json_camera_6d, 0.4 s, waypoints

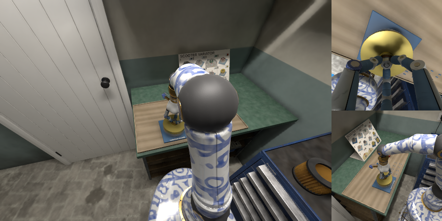R 49 50 699, 0 69 72, 98 -14 13, 21, tips 0 -19 146, 16 9 146, -17 9 147. Base. Head -8 47. Camera 645, 0 -69 -73
{"arm": {"position": [0.049, 0.050, 0.699], "rotation": [-0.187, -0.710, 0.679, 0.982, -0.137, 0.127], "gripper": 0.021, "thumb": [0.000, -0.019, 0.146], "index": [0.016, 0.009, 0.146], "middle": [-0.017, 0.009, 0.147]}, "base": [0.000, 0.000, 0.000], "head": [-0.143, 0.814]}

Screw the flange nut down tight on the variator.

{"arm": {"position": [0.049, 0.050, 0.700], "rotation": [-0.436, -0.650, 0.622, 0.900, -0.319, 0.297], "gripper": 0.032, "thumb": [0.000, -0.024, 0.146], "index": [0.020, 0.011, 0.146], "middle": [-0.021, 0.012, 0.146]}, "base": [0.000, 0.000, 0.000], "head": [-0.144, 0.814]}
